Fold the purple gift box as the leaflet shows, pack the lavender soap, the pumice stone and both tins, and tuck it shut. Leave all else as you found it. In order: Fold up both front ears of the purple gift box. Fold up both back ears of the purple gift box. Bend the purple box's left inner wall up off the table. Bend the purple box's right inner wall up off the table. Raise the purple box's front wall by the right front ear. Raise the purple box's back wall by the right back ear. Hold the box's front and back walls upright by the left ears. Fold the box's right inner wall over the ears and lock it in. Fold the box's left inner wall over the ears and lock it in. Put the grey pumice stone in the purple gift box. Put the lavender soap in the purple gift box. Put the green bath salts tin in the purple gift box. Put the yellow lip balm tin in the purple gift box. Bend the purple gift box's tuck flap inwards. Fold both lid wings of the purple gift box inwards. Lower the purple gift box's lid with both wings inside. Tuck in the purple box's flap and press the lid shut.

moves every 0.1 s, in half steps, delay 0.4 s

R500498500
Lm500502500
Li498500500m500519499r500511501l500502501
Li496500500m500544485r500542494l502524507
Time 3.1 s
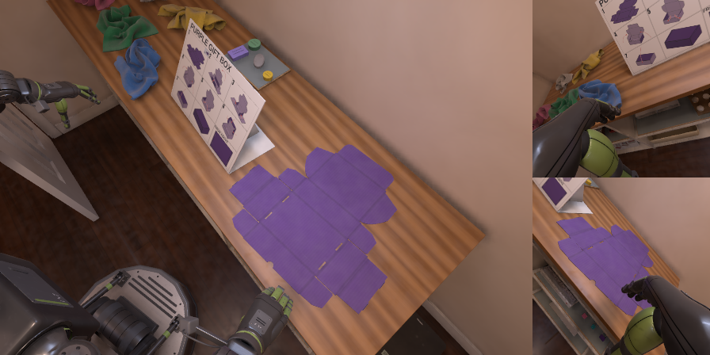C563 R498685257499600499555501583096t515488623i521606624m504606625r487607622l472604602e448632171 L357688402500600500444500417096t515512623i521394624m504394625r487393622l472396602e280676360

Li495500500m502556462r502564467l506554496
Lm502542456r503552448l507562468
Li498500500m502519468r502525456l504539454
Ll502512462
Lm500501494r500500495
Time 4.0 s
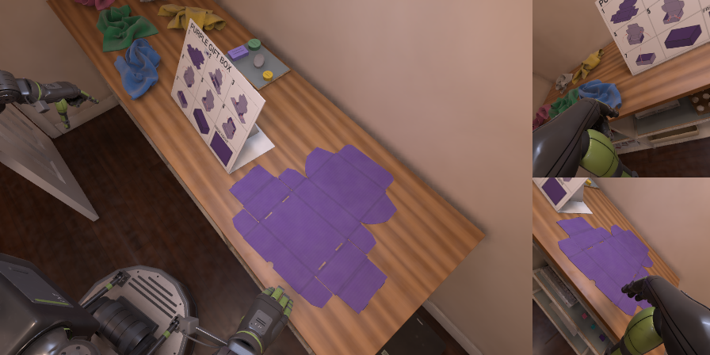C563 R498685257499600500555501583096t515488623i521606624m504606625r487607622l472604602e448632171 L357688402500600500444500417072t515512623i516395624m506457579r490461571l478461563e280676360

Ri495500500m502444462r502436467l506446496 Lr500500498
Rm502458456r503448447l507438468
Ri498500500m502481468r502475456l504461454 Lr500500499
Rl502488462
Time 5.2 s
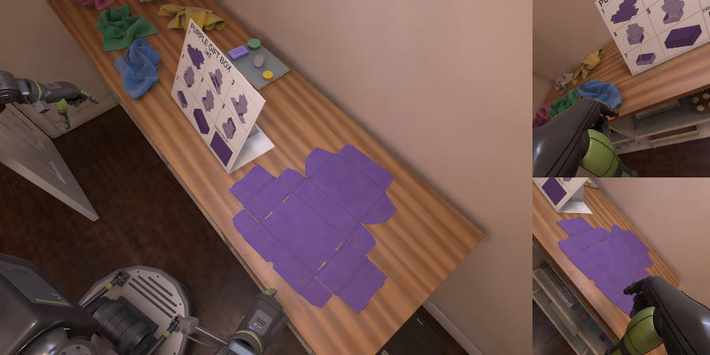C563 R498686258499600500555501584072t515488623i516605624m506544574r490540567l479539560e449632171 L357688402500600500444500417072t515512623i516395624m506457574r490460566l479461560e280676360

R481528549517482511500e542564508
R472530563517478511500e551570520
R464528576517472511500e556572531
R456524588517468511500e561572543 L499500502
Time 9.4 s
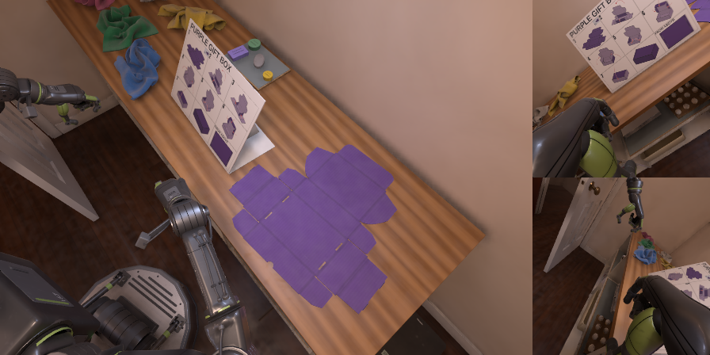C563 R437693327490598514442483580031t516514611i516577608m506544574r490540567l479539560e487657233 L362689399505600500416504445032t516486611i516423608m506457574r490460566l479461560e279679360

Rt500500499i500501500m500500501l500500501 L514502485500534496500t500500499i500499500m500500501r500500501l500500501e511504505
L515502488500534496500e516504508
R499500497 L516502486502536497500
L514502485502536497500
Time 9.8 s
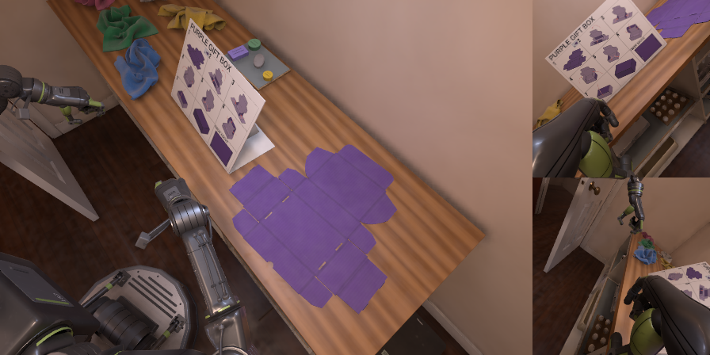C563 R438693327490598514442483580027t516517607i516576607m506544574r490540566l479539559e487657233 L366690396508600499405508469027t516483607i516424607m506457574r490460566l479461559e281681360

L514500485500534496500
L516502486500534496500
L516502486500534496500
L515502488500534496500
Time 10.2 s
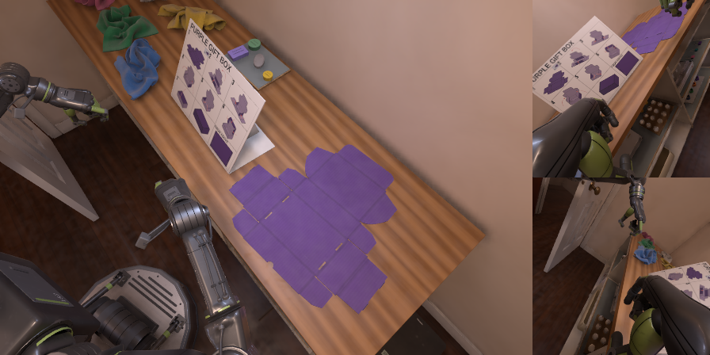C563 R437693327490598514442483580027t516517607i516576607m506544575r490540566l478539560e487658233 L369691393510599497401510495028t516483607i516424607m506457575r490460566l478461560e285682362

L516502486500534496500
L516502486502534497500
L516502486502536497500
L514502485500536496500
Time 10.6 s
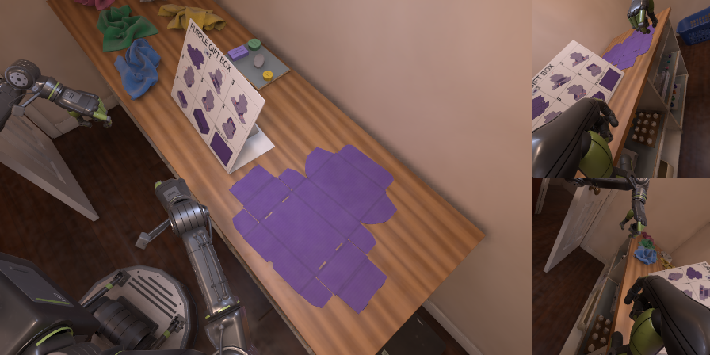C563 R437693327490598514442483580028t516517607i516577607m506544575r490540566l478539560e487657233 L372692391513599495402513517028t516483607i516423607m506457575r490460566l478461560e290683364

L513502487499532497500
L508500491501520498500
hold
hold
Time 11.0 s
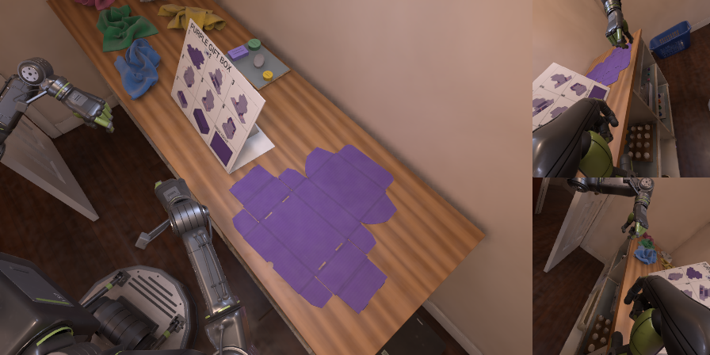C563 R437693327490598514442483580028t516517607i516577607m506544575r490540566l478539560e487657233 L376693388514599492412516545028t516483607i516423607m506457575r490460566l478461560e299685366

L498498499500500500500
hold
B500498500
B501493500
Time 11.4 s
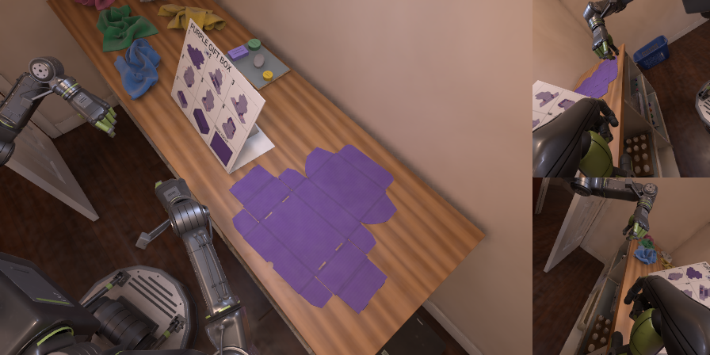C563 R438693327490598514442483580028t516517607i516577607m506544575r490540566l478539560e487657233 L378693387514598490419517556028t516483607i516423607m506457575r490460566l478461560e302685367

B503485500
B504476500
B505467500
B506459500
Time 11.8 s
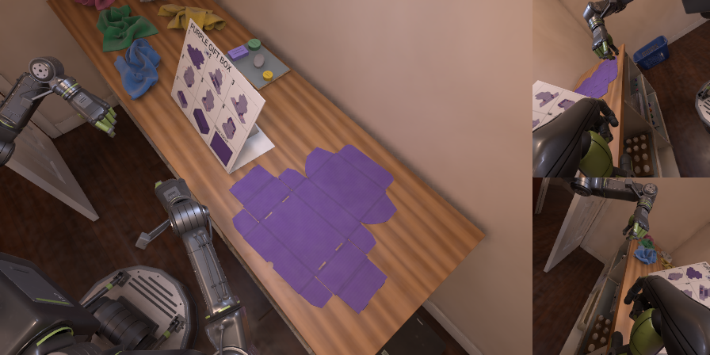C563 R438693327490599514442483580028t516517607i516577607m506544575r490540566l478539560e487657233 L378693387515598490419518556028t516483607i516423607m506457575r490460566l478461560e303685367

B508452500
B509447499
B509442499
B510438500
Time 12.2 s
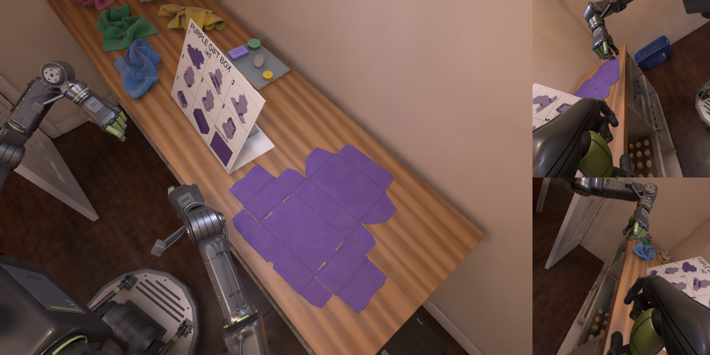C563 R451693321490599514442483580028t516517607i516577607m506544575r490540566l478539560e501658226 L391693381514598490419518556028t516483607i516423607m506457575r490460566l478461560e316685361

B511434500
B511432499
B511431499
B511431500
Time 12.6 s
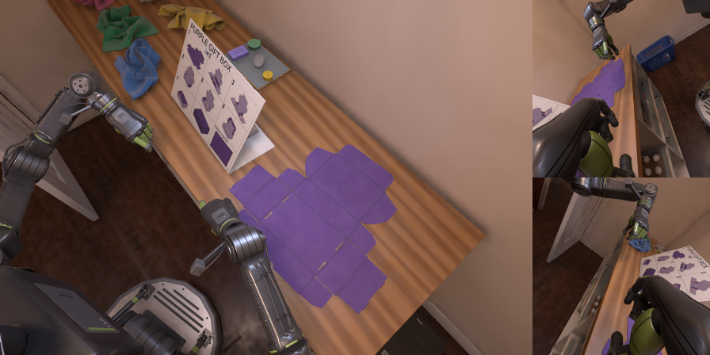C563 R471693312490599514443483580028t516517607i516577607m506544575r490540566l478539560e517658219 L411693372514598490419518556028t516483607i516423607m506457575r490460566l478461560e333685353

B511433500
B510435500
B510438500
B509443500
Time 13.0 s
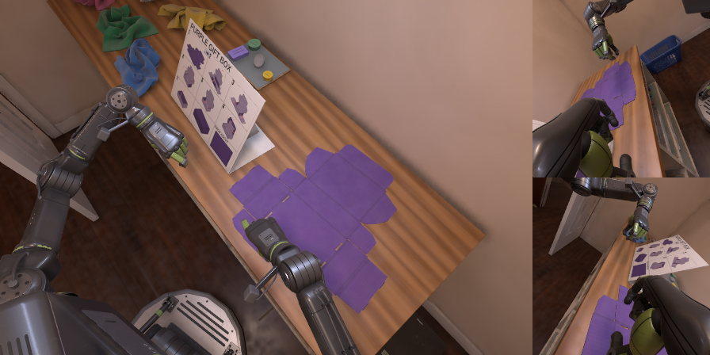C563 R498693299490598514443483580028t516517607i516577607m506544575r490540566l478539560e544657206 L439693359514598490419517556028t516483607i516423607m506457575r490460566l478461560e360685341

B508448499
B507455499
B507461500
B505469500
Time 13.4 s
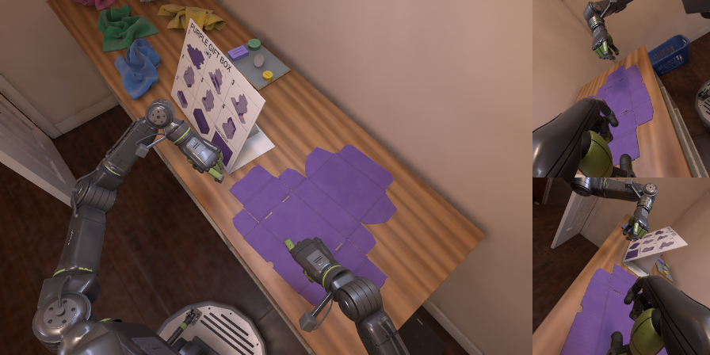C563 R527693285490598514443482580028t516517607i516577607m506544575r490540566l478539560e576657191 L467693346514599490419517556028t516483607i516423607m506457575r490460566l478461560e392685326

B504477500
B502487500
hold
hold
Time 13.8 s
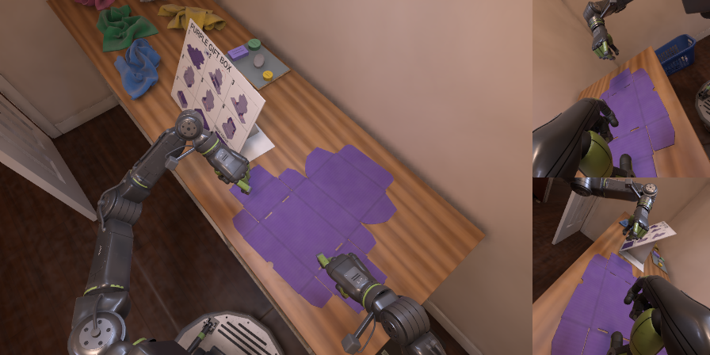C563 R543693278490598514443482580028t516517607i516577607m506544575r490540566l478539560e592657184 L484693338514599490419517556028t516483607i516423607m506457575r490460566l478461560e408685319

hold
L501498498
hold
hold
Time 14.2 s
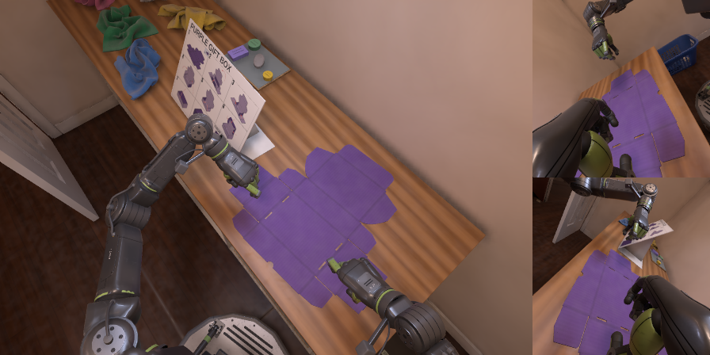C563 R546693277490598514443483580028t516517607i516577607m506544575r490540566l478539560e595657183 L486693337514598490419517556028t516483607i516423607m506457575r490460566l478461560e411685317

hold
hold
E502500
E519500
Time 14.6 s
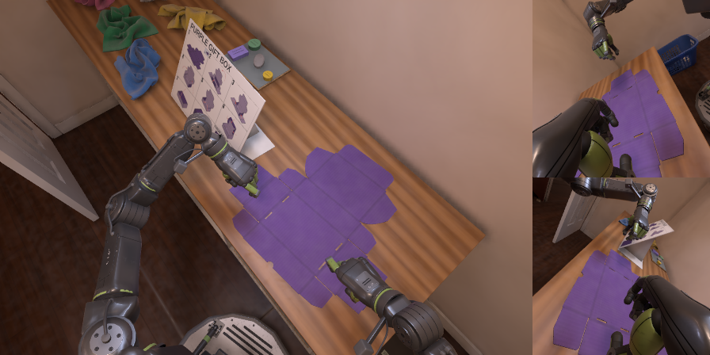C563 R546693277490598514443483580028t516517607i516577607m506544575r490540566l478539560e595657183 L487693337514598490419517556028t516483607i516423607m506457575r490460566l478461560e411685318

E548500
E579500
E597500
E595500
E571500
